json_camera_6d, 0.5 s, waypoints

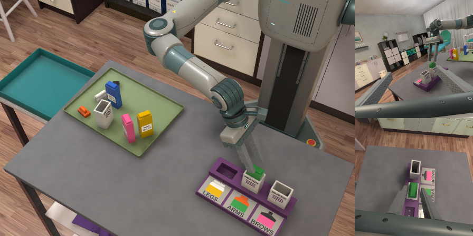R 230 134 1264, 38 76 53, -59 64 -50, 39. L 572 99 1185, -95 28 -12, -29 -67 69, 128. Base. Camera 1243, -1 -62 -78
{"right": {"position": [0.230, 0.134, 1.264], "rotation": [0.717, 0.121, -0.687, -0.587, 0.637, -0.500], "gripper": 0.039}, "left": {"position": [0.572, 0.099, 1.185], "rotation": [-0.110, -0.690, -0.715, -0.285, -0.667, 0.688], "gripper": 0.128}, "base": [0.000, 0.000, 0.000]}

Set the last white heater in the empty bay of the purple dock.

{"right": {"position": [0.102, 0.054, 1.277], "rotation": [0.501, 0.287, -0.816, -0.824, 0.445, -0.350], "gripper": 0.045}, "left": {"position": [0.571, 0.099, 1.185], "rotation": [-0.111, -0.691, -0.714, -0.285, -0.666, 0.689], "gripper": 0.128}, "base": [0.000, 0.000, 0.000]}
